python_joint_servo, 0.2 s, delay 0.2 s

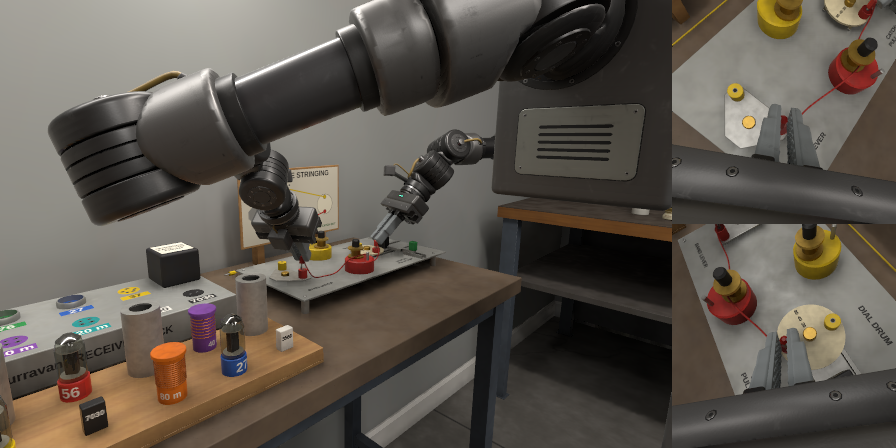R joints 62 37 -79 110 -44 -15 -107, 508 -55 78, 22 67 -71, 95 -31 1, 8. L joints 57 51 -68 115 -52 -15 -104, 508 172 83, 30 -58 -76, -89 -46 0, 9. Torso joints 776. Base. Camera -110 659 309, 71 -67 -21, -68 -73 0
right.servo_j([1.090, 0.647, -1.377, 1.915, -0.777, -0.264, -1.871])
right.gripper.move(0.008)
left.servo_j([0.997, 0.881, -1.192, 2.010, -0.913, -0.255, -1.823])
left.gripper.move(0.009)
torso.move(0.776)
base.move(0.000, 0.000, 0.000)

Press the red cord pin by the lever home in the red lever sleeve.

right.servo_j([1.089, 0.643, -1.380, 1.907, -0.779, -0.261, -1.873])
right.gripper.move(0.000)
left.servo_j([0.988, 0.881, -1.194, 2.004, -0.906, -0.251, -1.833])
left.gripper.move(0.000)
